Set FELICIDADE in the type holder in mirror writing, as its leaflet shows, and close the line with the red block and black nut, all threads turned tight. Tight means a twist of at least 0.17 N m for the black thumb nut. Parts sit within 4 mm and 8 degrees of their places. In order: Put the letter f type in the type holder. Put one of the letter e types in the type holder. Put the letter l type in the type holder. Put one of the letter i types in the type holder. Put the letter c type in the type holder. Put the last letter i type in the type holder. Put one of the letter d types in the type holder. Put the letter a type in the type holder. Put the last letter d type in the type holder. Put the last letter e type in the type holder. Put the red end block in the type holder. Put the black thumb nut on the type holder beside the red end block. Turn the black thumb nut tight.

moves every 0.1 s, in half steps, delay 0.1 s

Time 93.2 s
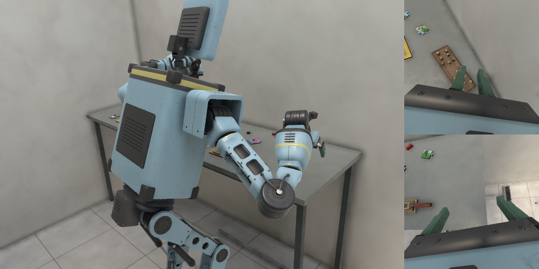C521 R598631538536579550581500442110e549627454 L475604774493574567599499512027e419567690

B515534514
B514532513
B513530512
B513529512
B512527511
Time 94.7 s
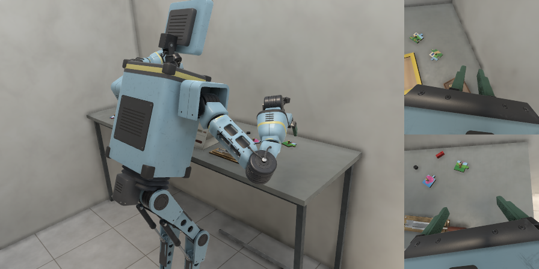C521 R587631588531579553586500450110e546627497 L441604811486574566598499521027e395567720

hold
hold
L500516497500502500500
L496540495500506500500
L493568493500512500500
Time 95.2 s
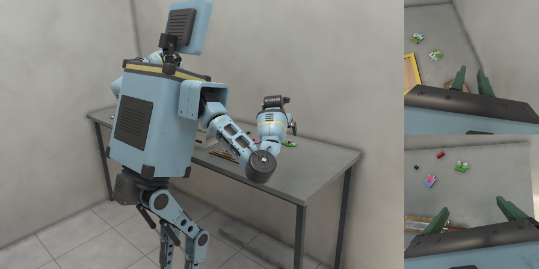C521 R587631588531579553586500450110e546627497 L441606811487574566598499520027e393569720

L492584490500514500500
L492598487500516500500
L492602487502518501500
L492606487502518501500e475528494
L492604487500516500500
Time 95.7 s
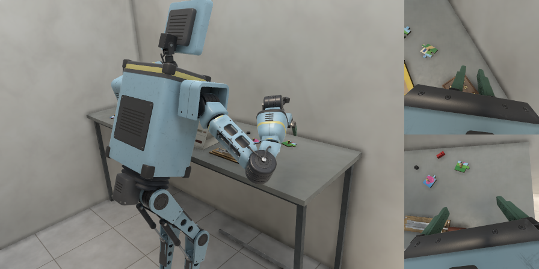C521 R587631589531579553587500450110e546627497 L439631808496573568600500506027e385578719

L492596487500516500500
L492592490500514500500
L496578492501510498500
L497566493500508500500
L497552493500506500500
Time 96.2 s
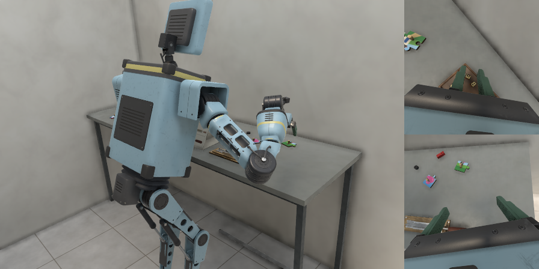C521 R587631589531579553586500450110e546627497 L437655805504573568600500494027e384585719

L498542496500504500500
L498524499
hold
L500500500
hold
L499502502
L499506509500502500500
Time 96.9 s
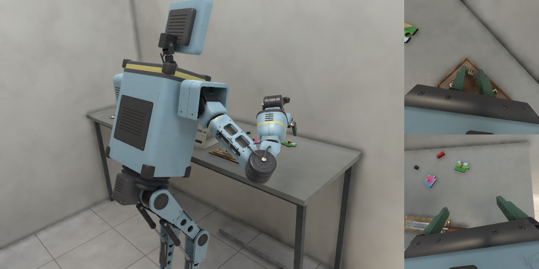C521 R587631589531579553586500450110e546627497 L437662805506573568600500492027e385587719

L500510514
L501514513498502499500
L501516508e514500505
L499516504
L502514501
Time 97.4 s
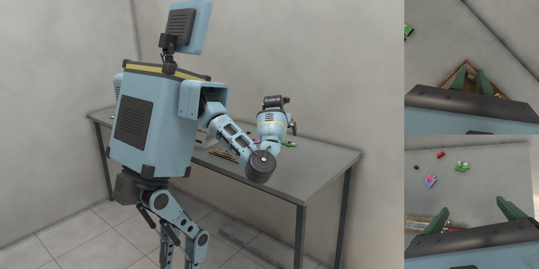C521 R587631589531579553587500450110e546628497 L437666807507574567599500490027e388588720

L500510500
hold
hold
L501498498500500500481
hold
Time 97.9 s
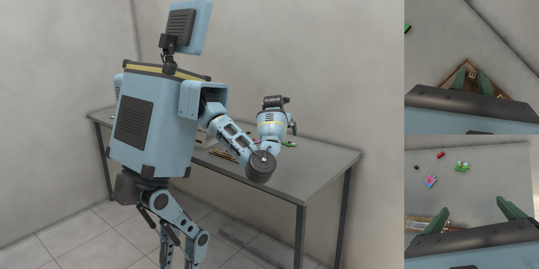C521 R587631589531579553587500450110e546627497 L437667807507573568600500490027e388589720

L500500500
hold
hold
hold
L500482500
L500462500
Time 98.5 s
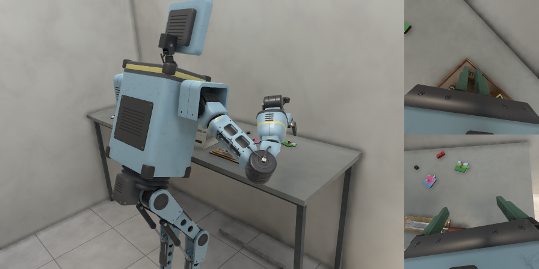C521 R587631589531579553586500450110e546628497 L437667807507573567600500490016e388588720

L500434503500498500500
L502414504500494500500
L508400506500490500500e492464497
L509396509500488500500e502464501
L512396511500486500500e510466502
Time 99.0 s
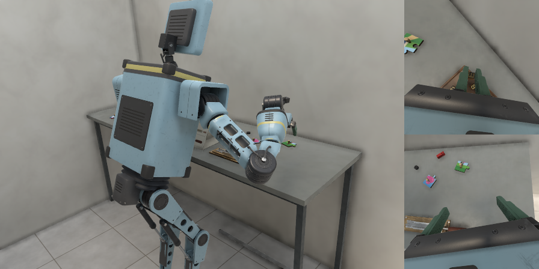C521 R587631589531579553586500450110e546628497 L438646808504573568600499495016e384580719

L512398511499482502500e520466502
L514392512500480500500
L514400512500482500500
L512404511500482500500
L510406510500482500500
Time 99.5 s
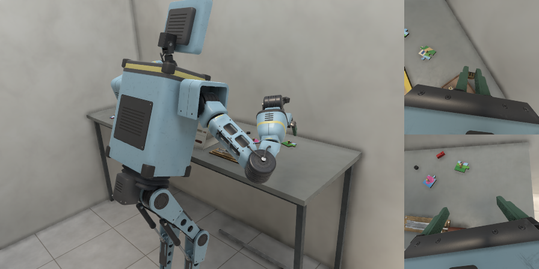C521 R587631589531579553586500450110e546627497 L441618811493573567599499511016e392572720

L510426507500486500500
L508450506502492501500
L502476504502496501500
L499492502
hold
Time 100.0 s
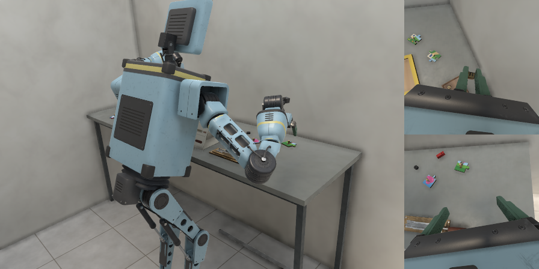C521 R587631589531579553586500450110e546627497 L443604813486573567598500520016e397568721

hold
hold
B499499499
B498496498
B497493497
B495490496
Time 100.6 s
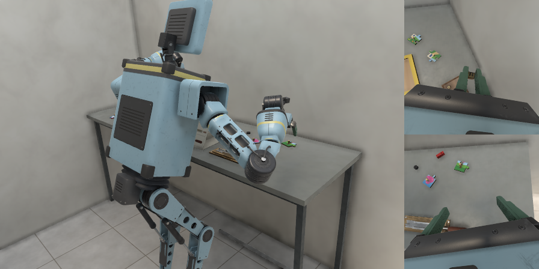C521 R587631587531579553586500449110e546627495 L444604812487573567598500520016e398568719

B493487495
B492484493
B491481492
B490479491
B488477490
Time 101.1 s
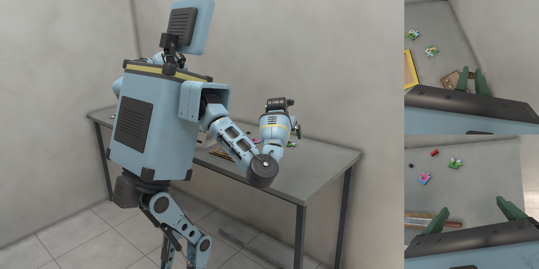C521 R590631575532579552585500447110e547627483 L452604803488573567598500517016e405568711

B487474489
B486472488
B485470487
B484468486
B483466486
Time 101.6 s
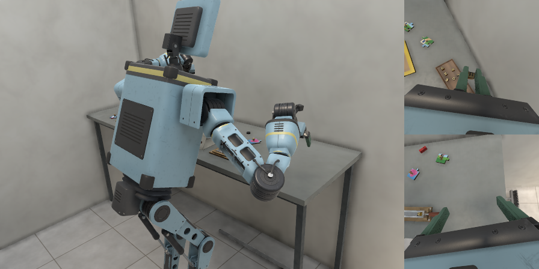C521 R594631553534579551583500444110e547627462 L467604787491573568599500513016e416568697

B482465485
B481463484
B481462484
B480462484
B480461483
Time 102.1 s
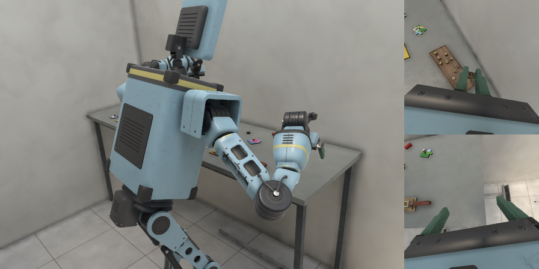C521 R599631523537579549579500439110e546627435 L485604764495573568600500507016e429568677

B480460483
B480460483
B479460483
B479461483
B480461483
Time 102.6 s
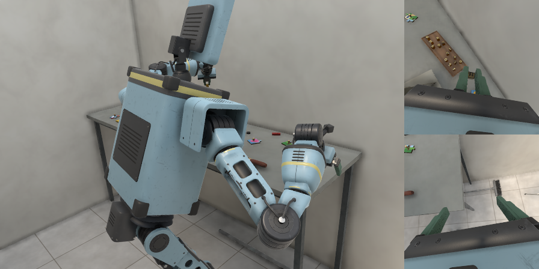C521 R601631491540579546575500434110e543627406 L504604738500573568600500501016e442568655

B480461483
B481462483
B481463484
B482465485
B482466486
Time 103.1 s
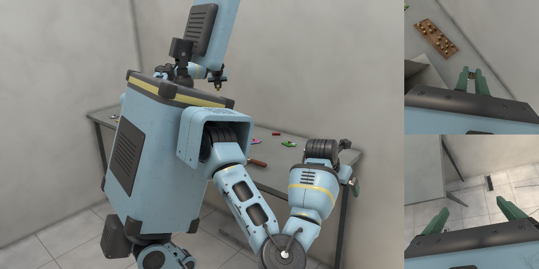C521 R602631459543579544571500430110e538627379 L519604713504573568600500495016e452568633

B484467486
B485469487
B486471487
B486473488
B487476490
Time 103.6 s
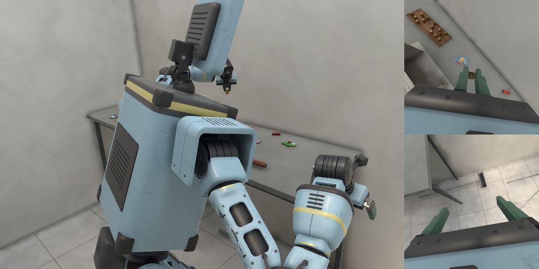C521 R601631434545579541567500426110e533627357 L531604691507573568599500490016e460568615

B489479491
B491481492
B492483493
B493486494
B494489495
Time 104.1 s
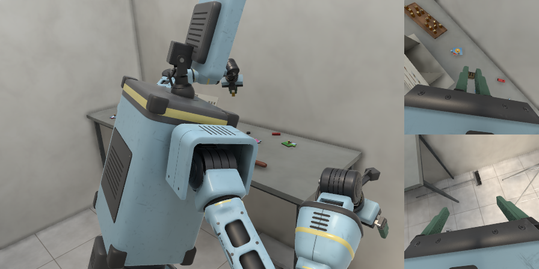C521 R599631418546579540565500424110e530627344 L538604677509573568599500487016e464568604

B496492496
B498495498
hold
hold
hold
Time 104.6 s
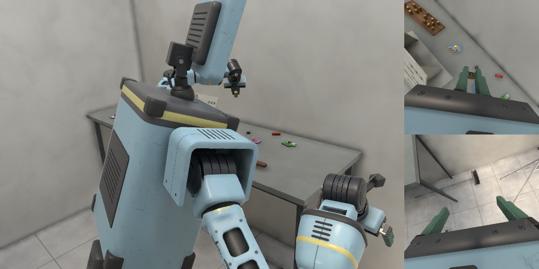C521 R599631413547579539564500423110e529627341 L540604673510573568599500486016e465568602

hold
hold
L500510485500494500500
L498522468500488500500
L498538448500480500500
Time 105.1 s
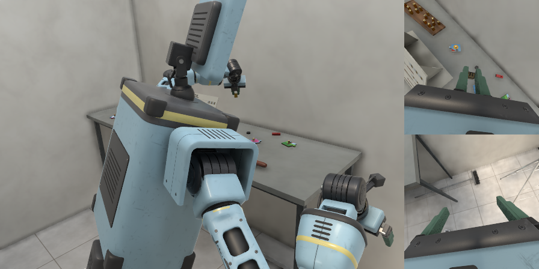C521 R599631413547579539564500423110e529627341 L540605671508573568599499489016e465568602

L495548432500472500500
L496558422499468502500
L498560417499468502500
L496562414499466502500
L496560414500466500500
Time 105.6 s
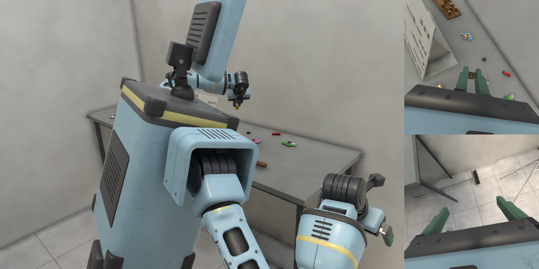C521 R599631413547579539564500423110e529627341 L539619652490573568599500514016e469572602

L496562414498466499500e542512491
L496562414498466501500
L496560414499466502500
L496562414500466500500
L498562417500466500500
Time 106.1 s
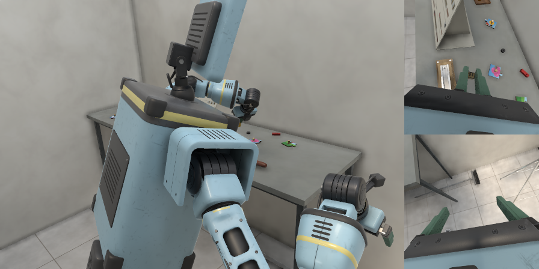C521 R599631413547579539564500423110e529627341 L538636628470573561590500544016e481577598

L497560418498468501500
L497554429498472501500
L497548443500478500500
L497546456500482500500
L499542466500486500500
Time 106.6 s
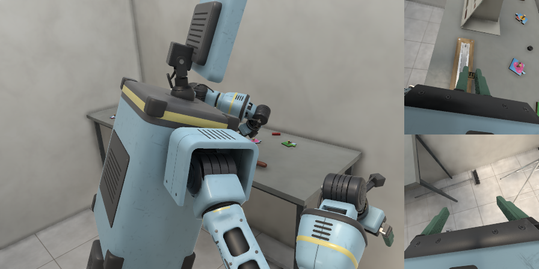C521 R599631413547579539564500423110e529627341 L537651610455573552575500566016e490586594

L500538477498490499500
L499534487
L500522494
hold
hold
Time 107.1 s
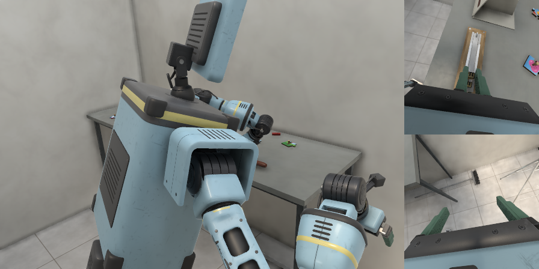C521 R599631413547579539564500423110e529627341 L537659605452573548571500570016e493590593

hold
L500502500
L502506499
L502510499502498501500
L502512499
L503512497e505500495
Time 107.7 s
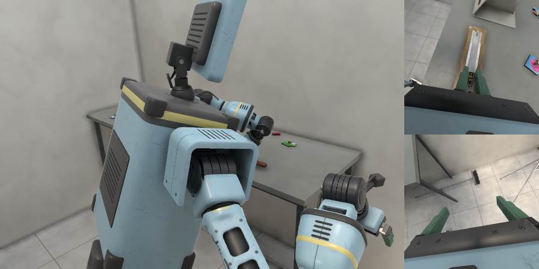C521 R599631413547579539564500423110e529627341 L537661605452573548571500571016e494591592

L503510497e505498495
L503508497
L502510499
L502512499
L500512500
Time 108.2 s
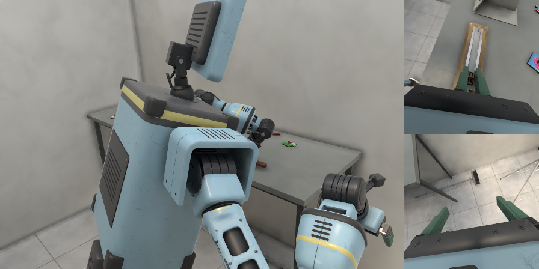C521 R599631413547579539564500423110e529627341 L538663604452573549571500571016e495592591

L500508500
L500504500
hold
hold
L500500500498500499511
hold
